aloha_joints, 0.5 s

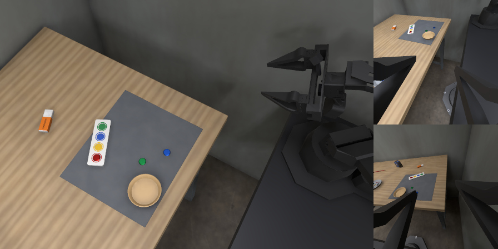R joints -47 -73 157 62 64 104, 264 -451 207, 91 19 -37, 24 -97 8, 66. L joints 60 -16 136 77 6 80, 245 107 158, 34 -79 -52, -93 -21 -29, 66. Camera 248 -44 739, 19 -40 -90, -87 -48 2
[1.050, -0.282, 2.375, 1.339, 0.103, 1.398, 1.00, -0.816, -1.278, 2.744, 1.084, 1.117, 1.811, 1.00]

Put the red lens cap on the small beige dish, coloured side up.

[1.051, -0.282, 2.375, 1.346, 0.102, 1.391, 1.00, -0.558, -1.221, 2.728, 0.976, 0.916, 1.932, 0.46]
